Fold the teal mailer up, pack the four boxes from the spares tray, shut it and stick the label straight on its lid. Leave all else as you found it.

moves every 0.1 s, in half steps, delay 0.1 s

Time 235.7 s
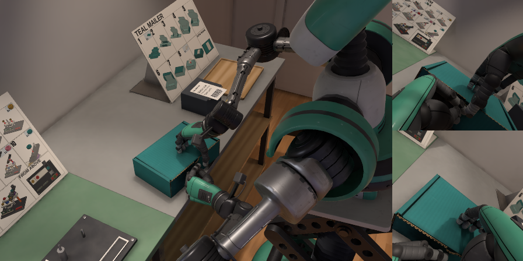C540 R496704461499600500422499562080t515499624i521594625m504594625r488595622l472595607e550645523 L500713456494524597598517502000t515446620i523453624m505460620r490458559l478459553e504664344

R510430515501498502500t500498500i500502500m500502500l500502499 Li498507497
R530446536504494507500m500499499 Lt504485492i496513495m500505499r500499499l501500499
R543464554507492510500e546472555 L514500513t502495497i498506498m500498502
R548470559507492510500e553472556 L532500536t502499499i498503498m501495502r500499500l501500500
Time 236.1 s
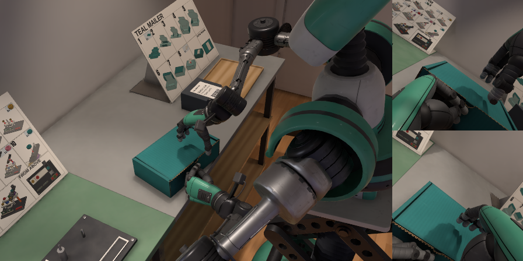C540 R499694464497600501421497561086t515497624i521597625m504598626r488597622l472598606e552641528 L499713456494524597598517502000t515445620i524453625m505460620r490458559l478459554e504664344

R546472560507492510500m500499500e558476553 L528500546t501511503i500497500m501489505r500501503l500501502
R545474558507492510500e563478553 L506500542t501503501i499501499m501493504r500501504l500501503
R535478543505494506500 L481500534t502495498i498506497m500496503r500501502
R517488520 L471498531t502492497i497507497m500497502l501500500
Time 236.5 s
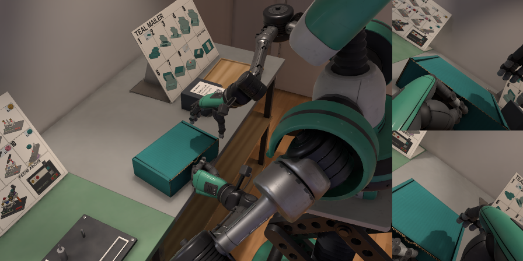C540 R508688477489599506418488556085t515497624i521597625m504597625r488597622l472598606e565636540 L503713464494524597598517502000t515448620i524452625m505461619r490459561l478460555e503669351

R502498504502500499500 L474496497t502497499i498504498m501495503r500500499
L485494449t504479488i494516493m499506498r500500498
L484484412490504503500t503493497i498506497m500497502r500499498l500499499
L473470399476510506500t501500500i499502499m501493504l500500499e523406399
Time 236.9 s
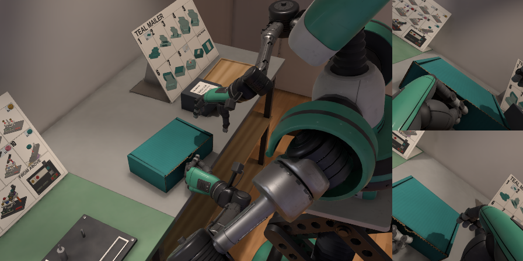C540 R510687480488599507417486555085t515497624i521597625m504597625r488597622l472598606e568635542 L499712463494524597598517502000t515447621i524453625m505461619r490459561l479460555e502667349

L463460400468514507500t501506502i499498500m501490505r500500501l500500501
L460458404464514509500t503487493i497509496m500499500
L458458409462516510500t503483490i496512494m500502498r499500500l501500500
L455456420458518510500t504479487i495514493m500505497r500499498l500499498
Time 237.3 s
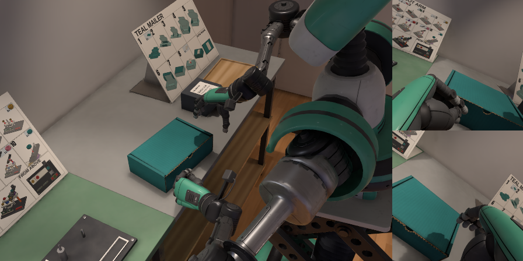C540 R510687479488599507417486555085t515497624i521597625m504597625r488597622l472598606e568635542 L492706442500544590597521490000t515446620i524452624m505460619r490459561l479460555e511647327

L455460438460516509500t504480487
L461464455464514509500t505478486m499506497r500499497l500500498
R501500502 L465468466466514508500t505479487l500499498
Re503500501 L470474472474512506500t505481488m500504497r500499498e515456495
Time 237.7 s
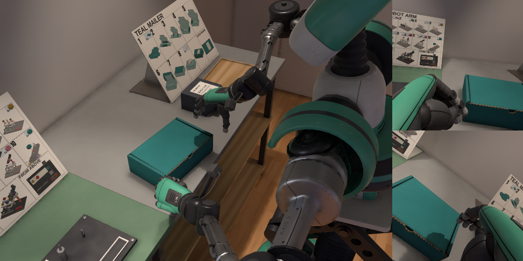C540 R510687479488599507417486555085t515497624i521597625m504597625r488597622l472598606e568635542 L484699428505567574594523474000t515444619i523455623m505461619r490458559l478459553e526633315

L479482477482506505500t503487493i497508496m500501500e499452503
L486490485488502504500l501500500e487450509
L491488496490504503500t504483490i496510495m500503499e480454517
L491490496490506503500t504485491i496509496m500503498r500501500e481454516
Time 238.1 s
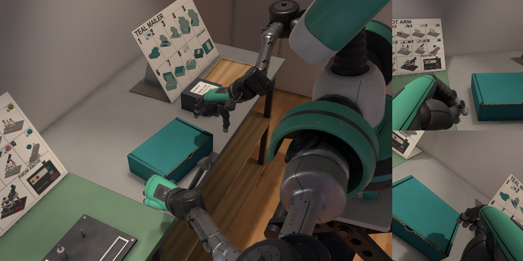C540 R510687479488599507417486555085t515497624i521597625m504597625r488597622l472598606e568635542 L479695422506577563591522465000t515443619i524455623m505460619r490457557l478458552e527624315

L490490494490504503500i496509495e488458513
L489490492492504502500t504486492e488460517
L492490493492504502500t503488493i495507496m500502499e490462516
L489490492490504503500t503484490i495508496m500504498e494464514
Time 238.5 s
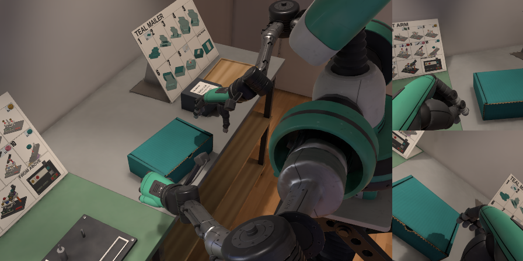C540 R510687479488599507417486555085t515497624i521597625m504597625r488597622l472598606e568635542 L478694421507581558590520461000t516443619i524456623m505460619r490458557l479458552e524615319

L489490492490504503500t503483489i495509495m500504497e493466517
L484488486487506505500t505481487i496513493m499506496r499499499e493448526
L470474472472512507500l500500499e493402553
L459464463458516510500t505481487e497370582
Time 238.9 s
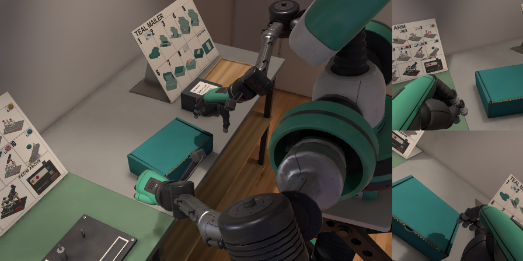C540 R510687479488599507417486555085t515497624i521597625m504597625r488597622l472598606e568635542 L475692419507586551588519456000t515442618i523455623m505461619r490458557l479458552e522606323

L458460465453520513500t504483489i496511494m500504497e502368602
L465466471454518512500t504484490i496511495m500504498
L476476479466514508500
L483484484478508505500t504483488i496511494m500505497
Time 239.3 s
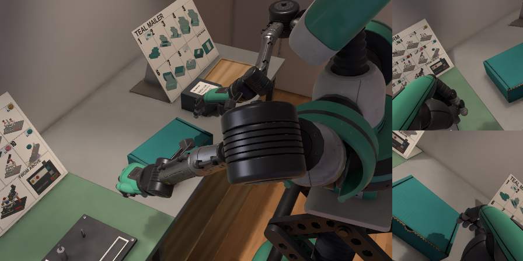C540 R510687479488599507417486555085t515497624i521597625m504597625r488597622l472598606e568635542 L467686411504598521580509441000t515441618i523455623m505461619r490457556l478458551e522581341

L486490487486506503500t503488492i496509495m500503498
L487488488487506505500t504487492l500500501
L492488493487506505500t505482488i497514493m499505496
L492490493486506503500t507482488m499504497l501500500e505486518
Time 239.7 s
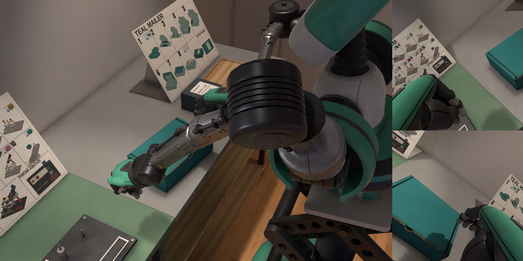C540 R510687479488599508417486555085t515497624i521597625m504597625r488597622l472598606e568635542 L464683408502600508576504436000t512441617i519455623m505462618r490457556l478458551e524575349

L491492491487504502500l500500499e501494506
Le500498500
Lt504485490i497512493m500504498
Lt504485491i497512494m500503499
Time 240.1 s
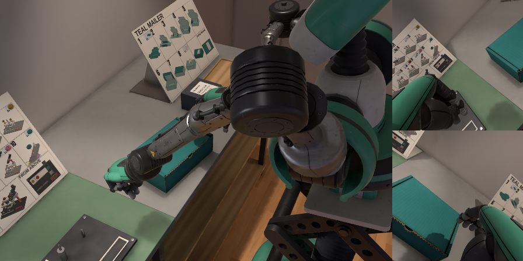C540 R510687480488599507417486555085t515497624i521597625m504597625r488597622l472598606e568635542 L462681406500600500575500433000t515440617i522454624m505461618r489457556l478458551e524573351

Lt504484490i497512493m500504498l501500500
Lt505483489i496513494m499505497
Lt505484489i497513493m500504497
L500498500t505485490i497512494
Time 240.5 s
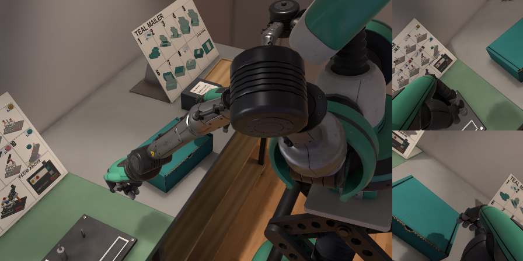C540 R510687479488599507417486555085t515497624i521597625m504597625r488597622l472598606e568635542 L462681406500600500575500434000t515440617i523454624m505461619r489457556l478458551e524573351

R501498502 Lt503491494i497509495m500501499l500500501
L501498502t505485490i496512494m500504498
hold
Li495509495m499505497l501500500
Lt503487491i495509495m500504497
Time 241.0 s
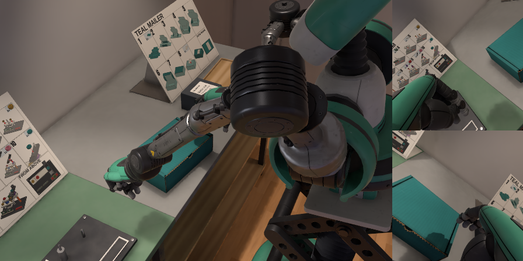C540 R510686480488599507417486555085t515497624i521597625m504597625r488597622l472598606e568635542 L462681406500600500575500434000t516439616i524456623m505461619r489457556l478458551e524573351

Lt503489493m500503498
Lt503488492
R502500499 Lt503486491i495510495m500504498
hold
Lt503487491
Lt503490493i496510495m500503498
hold
Lt504489493i496511494
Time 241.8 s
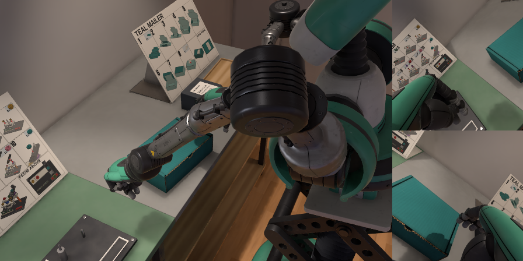C540 R510687480488599507417486555085t515497624i521597625m504597625r488597622l472598606e568635542 L462681406500600500575500434000t515438616i523455623m505461619r489457556l478458551e524573351

Lt505486490i497514492m499504497
Li497514493
R501502497499498498500 Li496512494
R501506493498494496500 Lt504487491m500503498
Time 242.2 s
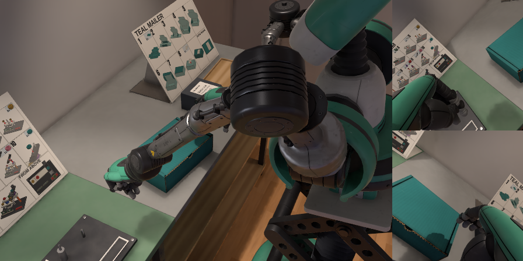C540 R510687480488599507417486555085t515497624i521597625m504597625r488597622l472598606e568635542 L462681406500600500575500434000t515437615i522456623m505462618r489457556l478458551e524573351

R502510486499488494500e500512500 Lt503491494i496511494m500502499
R503514480500482491500e500518500
R504518473499474489500e502524499 Lt504489493i496511494
R507522465496468488500e504526500 Lm500503498
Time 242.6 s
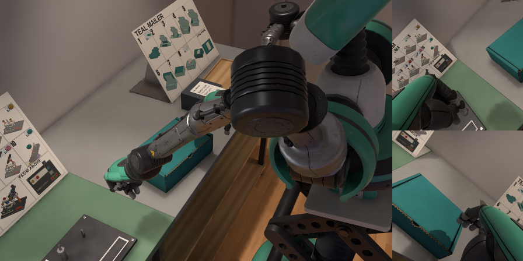C540 R511689477492599506413490548085t515497624i521597625m504597625r488597622l472598606e568637542 L462681406500600500575500434000t515437615i523456623m505462618r489457556l478458551e524573351

R509524460495462487500e506530499 Lt504488492
R509526455495458487500e508536498 Lt504487492i496512494m499504498
R509526451495452489500e510540497
R510526445494446492500e513544498 Lt505488492
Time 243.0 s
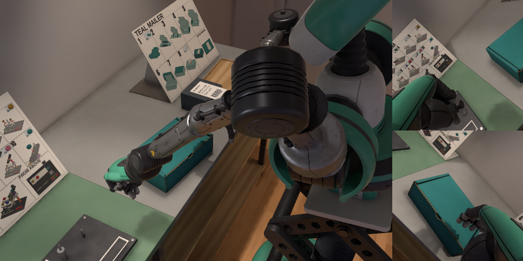C540 R513694469500600503403500524085t515497624i521597625m504597625r488597622l472598606e569643542 L462681406500600500575500434000t515436615i522455623m505462618r489457556l478458551e525573351

R511524443493442495500e514546497 Lt502498499i497507497m500499501
R512522440490440498500e521550496 Lt502500500i497506497m500498501r500501501l500501501
R511518438488436504500e524552494 Li497507497
R511514438488434511500e526554494 Lt504494496i497511494m500501499
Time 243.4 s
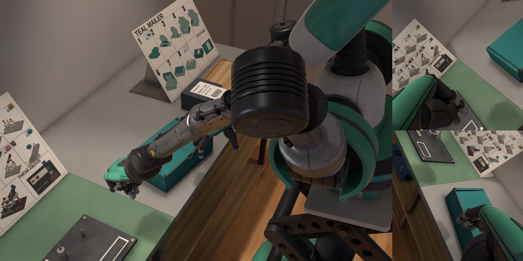C540 R515699457505600500401505483085t515497624i521597625m504597625r488597622l472598606e571652540 L462681406500600500575500434000t514437616i523453624m505462619r489457557l478458551e525573351

R508510440488436520500e529556492 Lt504490493i496512493m500503498l501500500
R504506442487438527500e533556490 Li497513493
R499498445486440534500e538556487 Lt506487491i497513493m499503497r500499499
R496494448485444541500e542556485 Lt505488492i496511495l500499499
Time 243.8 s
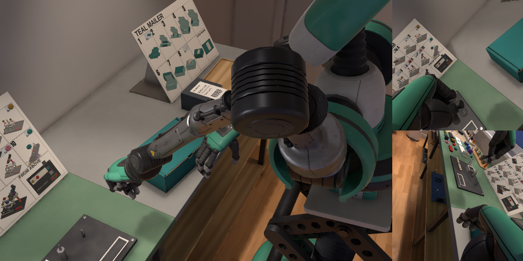C540 R516701444495600492420491441085t515497624i521597625m504597625r488597622l472598606e576663539 L462681406500600500575500434000t515436615i522456622m505462618r490458557l478459552e525573351

R493490454486450547500e546554484 Li496511494m499504498
R488488463487458554500e547552483 Lt503490493i496511494m500503499r500500499
R483482471488466560500e551550481 Lt503493496i496510495m500501500
R480480479491474565500e553546480 Lt503494496
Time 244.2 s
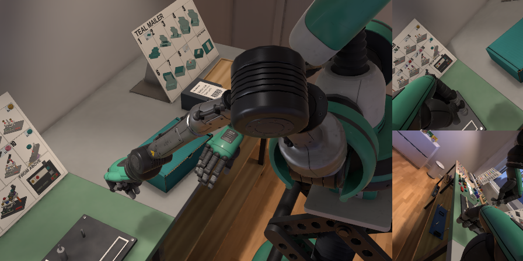C540 R514699434469592477453464419085t515497624i521597625m504597625r488597622l472598606e585674535 L462681406500600500575500434000t516436615i523456623m505462618r490457557l478458551e524573351

R478476489494482568500e554542477 Lt504491494i497511494m500503498
R477476498496490567500e555540476 Lt504492495i497511494m500502499
R479464504491502565500e560540472 Lt504491494i497512494m500502498
R487442502469514554500e566542462 Lt505488492i497513493m499504497
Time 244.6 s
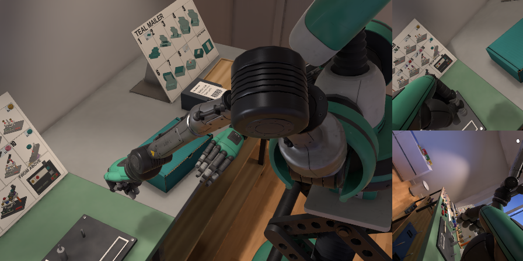C540 R508693430435568466487446417085t515497624i521597625m504597625r488597622l472598606e595683531 L462681406500600500575500434000t514436615i521455623m505462618r490457556l478458551e524573351

R495420507446524539500e569544454
R493416530433534527500e570540449 Lm499503498
R490430559436544519500e570534449 Lt504491493i497511494m500502498
R487454585443554511500e570526449 Lt503492495i497510495m500502499
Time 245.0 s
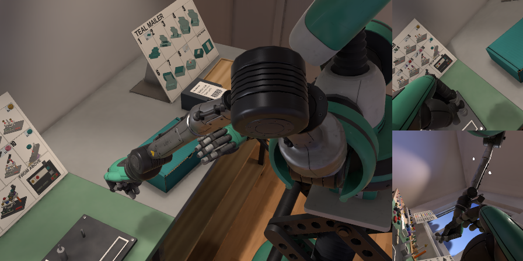C540 R505677433414533462495420440085t515497624i521597625m504597625r488597622l472598606e609691523 L462681406500600500575500434000t515435615i522456623m505462618r490457556l478458551e524573351

R489480602450560503500e567520450 Lt504490493i496511494
R495502610456562498500e563514452 Lt505489492i497512493m499503498
R503522613464562491500e560508454
R512538608470560486500e554504457 Li496511495
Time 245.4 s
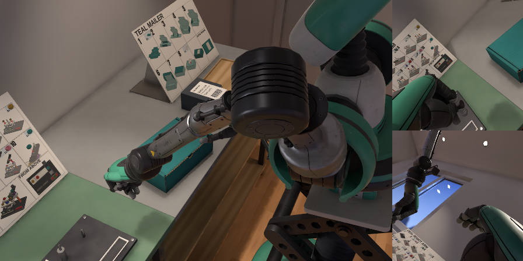C540 R502672454403521490482404478085t515497624i521597625m504597625r488597622l472598606e623695513 L462681406500600500575500434000t515435614i522456622m505462618r490457556l478458551e525573351

R521548599476556483500e550500461 Lt504490493i496511495
R527552587481550480500e543498465
R528550573486542480500e537498468 Lt502494497i496510495m500501501
R528546560488536481500e531498473 Lt502495497i496509495
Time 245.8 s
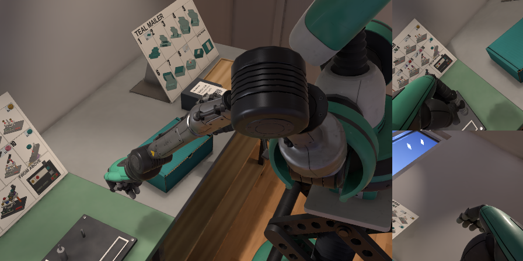C540 R506681477408533522467406505085t515497624i521597625m504597625r488597622l472598606e633695506 L462681406500600500575500434000t516435614i524455624m505462617r490457556l478458551e524573351

R526540547490528485500e524498477 Lt502496498m500500501l501500501
R522530534494522488500e519496484 Lt502499500i497507497m500499501r500500501
R516520519495514491500e512498487 Lt502498499m500499500l501501501
R508510507
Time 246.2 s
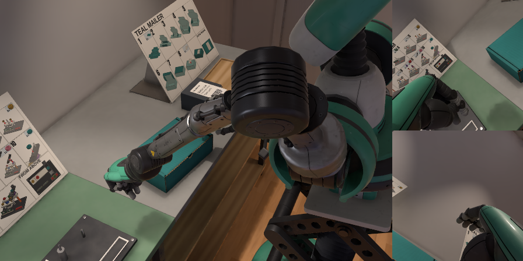C540 R512691488419545538459411519085t515497624i521597625m504597625r488597622l472598606e639694502 L462681406500600500575500434000t516436615i524455623m505462619r490457556l478458551e524573351

R502502504499502498500 Lt502498499r500501501l500501501
R498498501 Lt503494496i495510495m500501499
hold
Lt504493496i496510494r500499499l500499500
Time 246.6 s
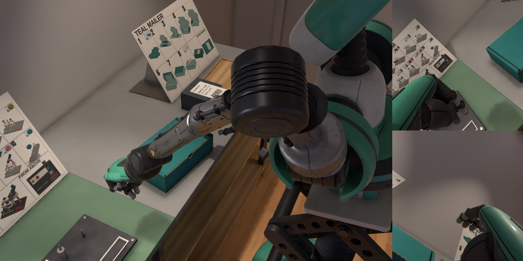C540 R513692489421547540458412521085t515497624i521597625m504597625r488597622l472598606e639694501 L462681406500600500575500434000t515436615i524454624m505462618r490458558l478459552e524573351

Lt504492495i496511494m500502499
Lt505490493i496512493m499503498l500499499
Lt506490492i498513493m499504497r500500499
Lt505490493r500500499 B500494500
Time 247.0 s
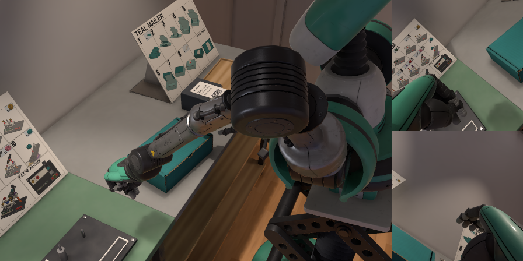C540 R513692489421547540458412521085t515497624i521597625m504597625r488597622l472598606e639694501 L462681406500600500575500434000t514435614i521456623m505462618r490457557l478458552e524573351

Lt503492494i496510495m500503498l501500499 B500482500
B500469500
Lt503491494 B501459500
Li496511494 B501450500
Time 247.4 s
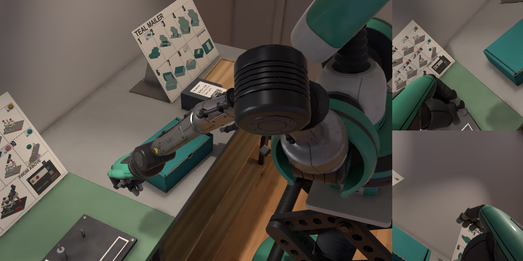C540 R515692494421547540458412521085t515497624i521597625m504597625r488597622l472598606e642694507 L465682411501600500575500434000t515435614i523456623m505462618r490457556l478458551e527573357

L501498502 B501444500
Lt504490493m499503498 B500442500
B501443500
B501446500
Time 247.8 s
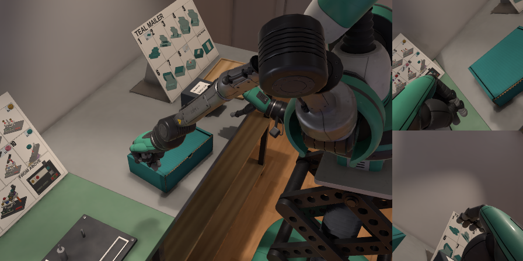C540 R525692515421547540458412521085t515497624i521597625m504597625r488597622l472598606e652694527 L475681432500600500575500434000t515434614i522456623m505462618r490457556l478458551e537573376

Lt504492494 B501453500
R499500498 Lt503492495m500502499 B500462500
B500474500
B500487500
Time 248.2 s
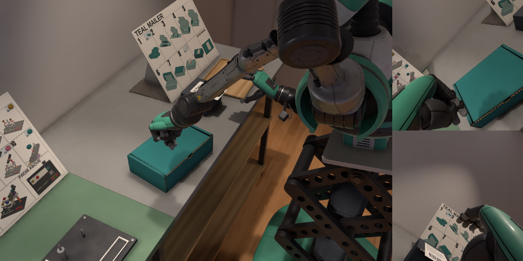C540 R534692533421547540458412521085t515497624i521597625m504597625r488597622l472598606e660694545 L484681450500600499575499434000t515434613i522456623m505463618r490457556l478458551e546573394

Lt504490494m499503498
Li497512494
Lt504491494i497511494
Lt503495497i497510495m500501500
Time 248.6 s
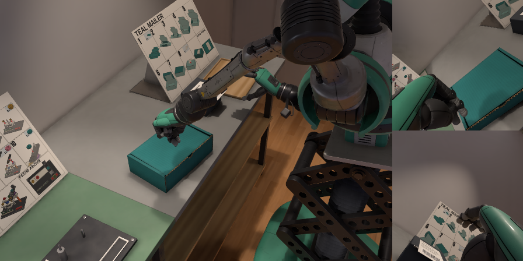C540 R535692535421547540458412521085t515497624i521597625m504597625r488597622l472598606e662694547 L485681452500600500575500434000t515434614i522455623m505462618r490457556l478458551e547573397

Lt503497498i497509495m500500501l500500501
Lt503496498m500501500
Lt502498498i496507496m500500499r500500501
Lt501498499i496505498
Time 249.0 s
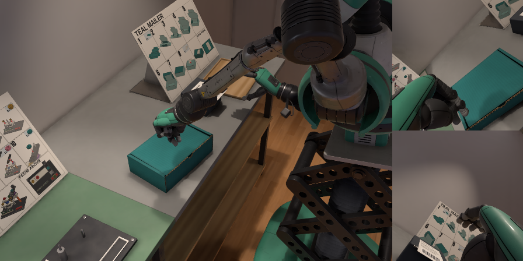C540 R536692535421547540458412521085t515497624i521597625m504597625r488597622l472598606e662694547 L485681452500600500575500434000t517434614i524457622m505462619r490457556l478458551e547573397

Lt502495497i496508497m500502499
Lt505491494i497513493m499503498
R496510502499502498500t500505500i500496500m500496500r500495500l500499500 Lr500500499l500500499
R482534505495508491500t500510500i500490500m500490500r500490500l500495502 Lt505494496i498513493m500502499
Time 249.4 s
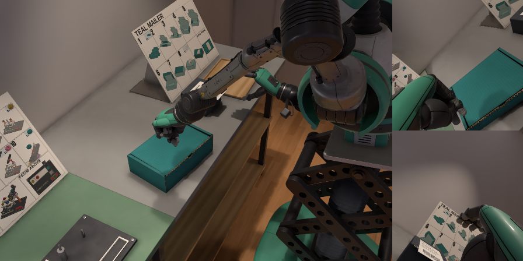C540 R536692535421547540458412521085t515497624i521597625m504597625r488597622l472598606e662694547 L485681452500600500575500434000t514434614i521454624m505463618r490457557l478458552e547573397

R473546505494510488500t500512500i500488500m500488500r500488500l500494503 Lt503494496i497510495m500502499
R481530503495506491500t500511500i500488500m500488500r500488500l500490503 Ll501500500
R496510500498502496500t500511500i500488500m500488500r500488500l500487502 Lt504492494i496511494m500503498
Rt500511500i500490500m500490500r500490500l500486501
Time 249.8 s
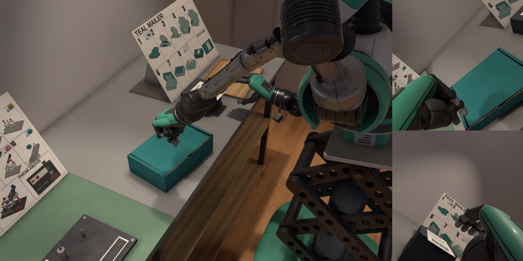C540 R532699536426553542454415526061t515508624i521585625m504585625r488585622l472591608e658697543 L485681452500600500575500434000t515434613i522455623m505463618r490457556l478458551e547573397

Rt500502500i500499500m500499500r500495500l500492500 Lt504491494i497513493
Rt500498500i500499500m500499500r500499500l500501500 Li496511494
Rt500502500i500498500m500498500r500499500l500498500
Rt500502500i500497500m500498500
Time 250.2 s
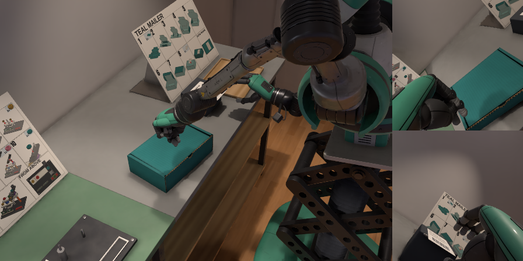C540 R532699536426553542454415526049t515514625i521578626m504578625r488576622l472580610e659697542 L485681452500600500575500434000t515433613i522456622m505463618r490457556l478458551e547573397

Rt500506499i500496499m500498499 Lt504492494
Rt500503500i500499500m500499500r500499500
Rt500504500i500498500
R498500501t500500501i500501500
R487510509501500502500 Lr500499499
R472522519504500507500t500499500i500501500
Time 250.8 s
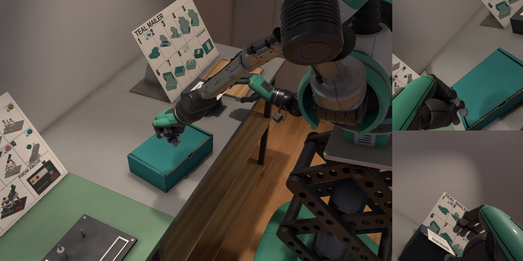C540 R532699536426553542454415526039t515520624i521574625m504575625r488575622l472577609e658697542 L485681452500600500575500434000t515433613i523457622m505463618r490457556l478458551e547573397

R459528525506500512500
R454528528511500517500
R462520522509500513500
R474510515
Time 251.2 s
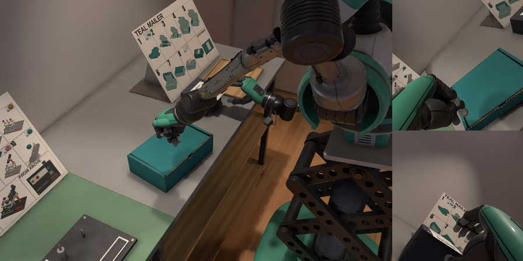C540 R524704541423545544461411522040t515519625i521575625m504575625r488575622l472577609e652699545 L485681452500600500575500434000t515433613i523457622m505463618r490456556l478458551e547573397

R483504511
R485502510
R489502505
hold
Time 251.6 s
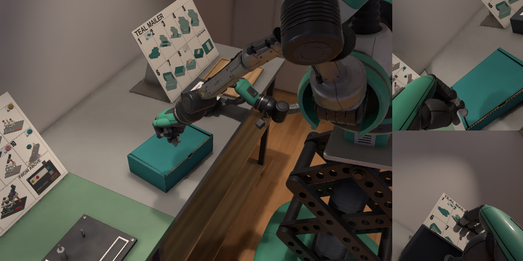C540 R520705543421542545463409521040t515519625i521575625m504575625r488575622l472577609e647700545 L485681452500600500575500434000t515433613i523457622m505463618r490456556l478458551e547573397

R500500500
hold
Rt500502500i500499500m500498500r500498500l500499500
Rt500505500i500495500m500495500r500495500l500496500
Rt500505500m500495500
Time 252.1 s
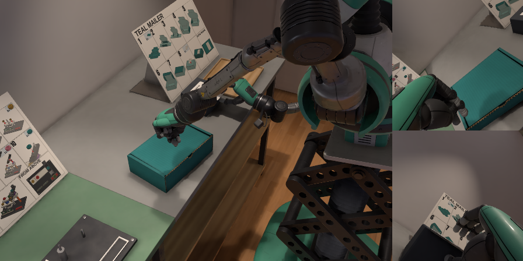C540 R519706544421542545463409521039t515520625i521574625m504574625r488574622l472576609e647700545 L485681452500600500575500434000t515433613i523457622m505463618r490456556l478458551e547573397

Rt500505500i500495500m500495500r500495500l501495500
Rt500505500i500495500m500495500r500495500l501495500
Rt500504500i500495500m500495500r500495500l500495500
Rt500504500i500495500m500495500r500495500l500495500
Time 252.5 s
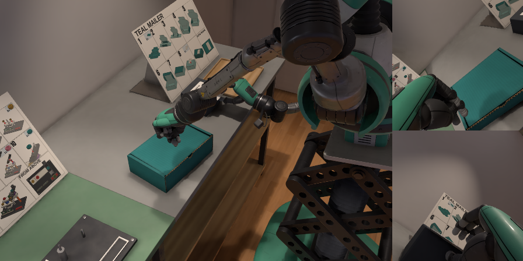C540 R519706544421542545463409521026t515526625i521568625m504567625r488567622l473570609e647700545 L485681452500600500575500434000t515433613i523457622m505463618r490456556l478458551e547573397

Rt500505500i500495500m500495500r500495500l500495500
Ri500495500m500495500r500495500l500495500
Rt500505500i500495500m500495500r500495500l500494500
Rt500505500i500495500m500495500r500495500l500494500
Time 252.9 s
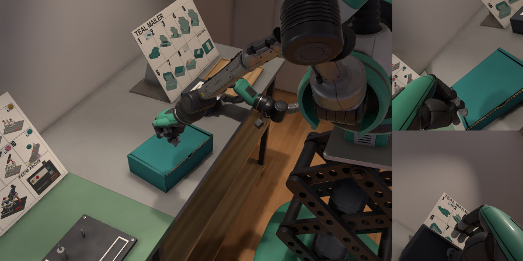C540 R519706544421542545463409521015t515531625i521562625m504561625r488561622l472564609e647700545 L485681452500600500575500434000t515433613i523457622m505463618r490456556l478458551e547573397

Rt500505500i500495500m500495500r500495500l500494500
Rt500505500i500495500m500495500r500495500l500494500
Rt499505500i500495500m500495500r500495500l500494500
Rt499505500i500494500m500495500r500495500
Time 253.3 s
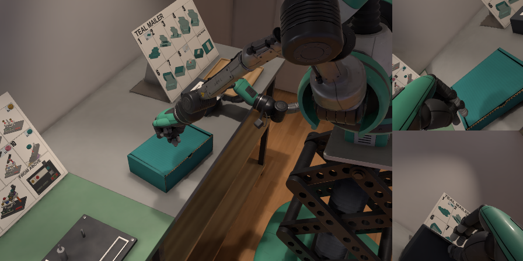C540 R519706544421542545463409521003t516537625i521556626m504555626r488555622l472556610e647700545 L485681452500600500575500434000t515433613i523457622m505463618r490456556l478458551e547573397

Rt500505500m500498500
Rt500504499i500498499m500499499r500495500l500496500
Rt501507497i500497498m500498498
Rr500498499
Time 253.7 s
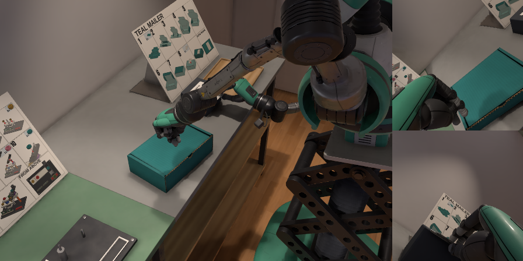C540 R519705543421542545463409521000t515539625i521554626m504554626r487551622l472552610e647700545 L485681452500600500575500434000t515433613i523457622m505463618r490456556l478458551e547573397

Rt501508497i500494498m500495498r500497499l501498499
Rm500496499
Rr500498499
Rr501497499
